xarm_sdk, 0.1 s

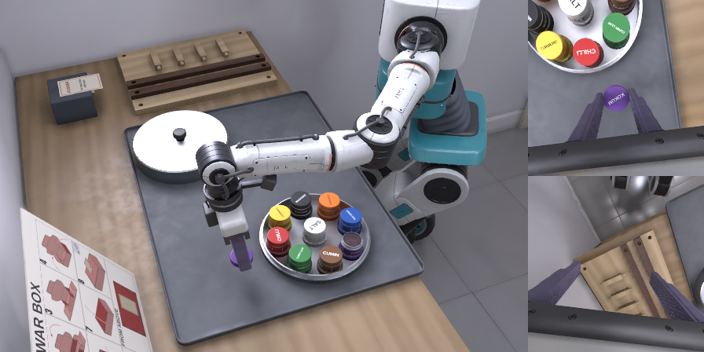R 515 -107 253, 0 0 -100, 0 100 0, 128. L 335 691 65, -12 -6 -99, -48 88 1, 46. Base. Camera 100 1378 983, 19 -69 -69, -97 -25 -1
right.set_servo_cartesian([514.5, -106.8, 252.7, 180.0, 0.0, -180.0])
right.set_gripper_position(850)
left.set_servo_cartesian([334.6, 690.6, 64.5, 179.6, -7.8, -151.3])
left.set_gripper_position(305)
base.move(0.0, 0.0, 0.0)

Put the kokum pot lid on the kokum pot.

right.set_servo_cartesian([514.3, -106.7, 252.8, 180.0, 0.0, -180.0])
left.set_servo_cartesian([292.9, 669.9, 82.3, 180.1, -8.0, -143.6])
left.set_gripper_position(239)
base.move(-0.1, 0.0, 0.0)
